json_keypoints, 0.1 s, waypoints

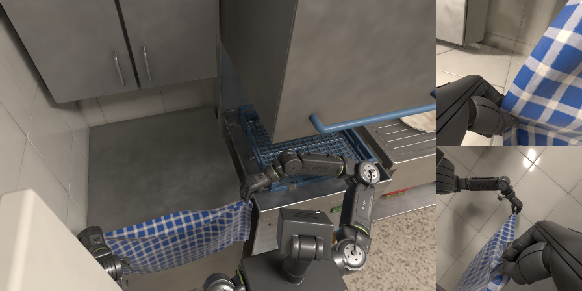R 346 41 230, -11 44 -89, -5 89 45, 0, tips 12 35 104, 18 42 105, 4 43 106, -11 38 102, -23 39 92. L 337 585 231, 39 55 -74, -90 6 -43, 0, tips 13 -38 104, 18 -43 106, 4 -37 104, -11 -38 102, -23 -40 92. Camera -178 266 1188, 63 -15 -76, -25 -97 -1
{"right": {"points": [358.3, -12.1, 337.2, 346.2, 32.1, 225.9, 345.1, 49.9, 234.8], "thumb": [11.9, 35.2, 104.0], "index": [18.2, 42.3, 105.4], "middle": [3.9, 43.3, 105.9], "ring": [-10.6, 38.4, 102.3], "little": [-22.7, 39.4, 91.9]}, "left": {"points": [290.4, 519.1, 319.5, 327.6, 585.8, 226.5, 345.7, 584.6, 235.0], "thumb": [13.1, -38.0, 104.1], "index": [18.2, -42.9, 105.8], "middle": [3.7, -36.6, 104.4], "ring": [-10.5, -38.0, 102.3], "little": [-22.7, -40.1, 92.0]}}

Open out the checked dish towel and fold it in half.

{"right": {"points": [365.6, 12.6, 340.6, 346.9, 31.9, 223.2, 343.5, 50.8, 228.6], "thumb": [19.1, 74.5, 76.5], "index": [14.9, 20.3, 93.3], "middle": [4.1, 30.2, 98.0], "ring": [-10.6, 39.6, 102.3], "little": [-23.1, 40.1, 91.9]}, "left": {"points": [291.4, 519.4, 314.2, 328.2, 586.1, 220.9, 346.9, 584.9, 229.8], "thumb": [19.7, -76.5, 76.4], "index": [14.9, -17.3, 91.6], "middle": [4.7, -26.1, 97.7], "little": [-22.6, -40.1, 92.0]}}
